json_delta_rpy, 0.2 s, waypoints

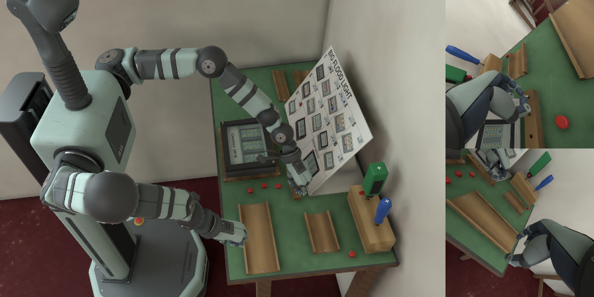R 445 -201 891, 0 1 -100, 99 12 0, 23, tips 12 14 104, 13 64 105, 5 37 62, -9 34 55. L 625 21 815, 0 0 -100, -65 76 0, 1, tips 14 -28 90, 16 -45 91, 6 -37 54, -8 -36 48. Base. Camera 536 -674 1869, -12 63 -77, 99 9 -8

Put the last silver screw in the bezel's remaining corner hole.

{"right": {"position": {"x": 0.3, "y": -0.2, "z": -0.3}, "rotation": {"roll": 0.5, "pitch": 0.1, "yaw": 0.0}, "thumb": {"thumb_x": 0.8, "thumb_y": -0.4, "thumb_z": 0.3}, "index": {"index_x": 0.1, "index_y": -0.2, "index_z": 0.0}, "middle": {"middle_x": 0.0, "middle_y": 0.1, "middle_z": 0.3}, "ring": {"ring_x": 0.0, "ring_y": 0.0, "ring_z": -0.4}}, "left": {"position": {"x": -12.1, "y": 3.5, "z": 12.5}, "rotation": {"roll": -0.1, "pitch": -0.2, "yaw": -0.5}, "grip": 0.00, "thumb": {"thumb_x": 0.2, "thumb_y": -3.3, "thumb_z": -1.1}, "index": {"index_x": -0.3, "index_y": 2.8, "index_z": -1.8}, "middle": {"middle_x": 0.0, "middle_y": -0.1, "middle_z": 0.0}, "ring": {"ring_x": 0.0, "ring_y": 0.0, "ring_z": -0.1}}, "base": {"forward": 0.2, "left": 0.0, "turn_left": 0.0}}
